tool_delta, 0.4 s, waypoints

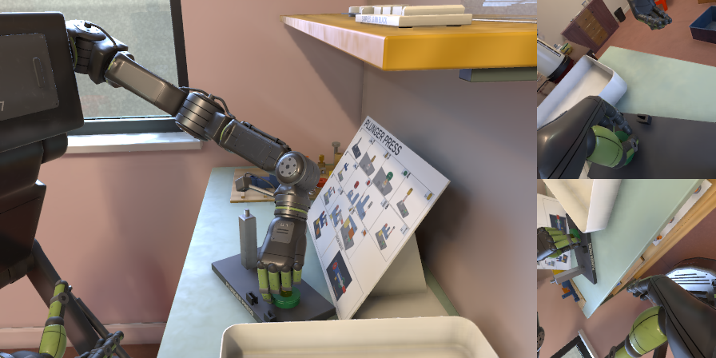R -271 402 497, 6 -17 98, 44 89 13, 96, tips 15 -12 123, 21 106 124, 4 106 125, -13 107 122, -28 104 102. L -3 471 632, -1 100 1, 32 0 95, 0, tips 23 -42 120, 18 -60 123, 6 -45 63, -10 -43 56, -22 -42 51. Base. Camera 504, -1 37 93, 100 3 0

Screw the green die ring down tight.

R501501499500500500500 L488503499499500516500t495485495i501518493m500500500r500500500l500500501 B500500500
